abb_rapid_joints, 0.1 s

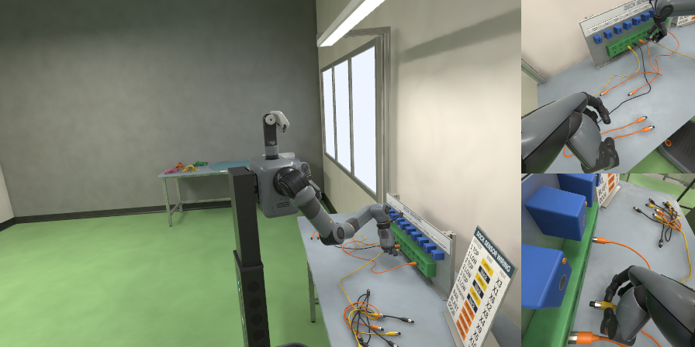R joints 28 6 -29 75 5 -100 164, 601 -140 63, 44 22 -87, -50 -74 -45, 1, tips 16 33 108, 25 55 110, 6 45 63, -14 43 56. L joints -18 62 17 117 83 -84 -2, 392 410 202, -40 -17 -90, -88 37 32, 12, tips 17 -26 107, 26 -66 109, 6 -44 75, -13 -41 67. Torso joints 812. Base. Camera -326 -1456 849, 21 95 -22, 97 -23 -9
T_ROB_R: MoveAbsJ [27.6,6.4,-29.0,74.7,4.5,-100.4,163.6], vmax, fine, tool0;
T_ROB_R: g_MoveTo 0.7;
T_ROB_R: Set_thumb [16.0,32.8,107.7];
T_ROB_R: Set_index [24.7,55.3,109.7];
T_ROB_R: Set_middle [5.6,44.7,63.3];
T_ROB_R: Set_ring [-13.6,42.7,56.0];
T_ROB_L: MoveAbsJ [-17.5,61.7,16.8,117.3,83.5,-83.5,-1.9], vmax, fine, tool0;
T_ROB_L: g_MoveTo 12.3;
T_ROB_L: Set_thumb [17.5,-26.1,107.3];
T_ROB_L: Set_index [25.7,-66.0,109.1];
T_ROB_L: Set_middle [5.6,-43.9,74.8];
T_ROB_L: Set_ring [-13.1,-40.6,66.6];
Set_torso [811.7];
Set_base [0.0,0.0,0.0];

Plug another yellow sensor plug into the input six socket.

T_ROB_R: g_MoveTo 0.0;
T_ROB_R: Set_thumb [18.4,40.1,104.6];
T_ROB_R: Set_index [24.7,48.1,105.5];
T_ROB_R: Set_middle [5.6,44.7,63.2];
T_ROB_R: Set_ring [-13.5,42.7,56.0];
T_ROB_L: g_MoveTo 12.9;
T_ROB_L: Set_thumb [17.7,-25.6,107.5];
T_ROB_L: Set_index [25.8,-65.9,109.2];
T_ROB_L: Set_middle [5.6,-43.8,75.1];
T_ROB_L: Set_ring [-13.3,-40.4,65.9];
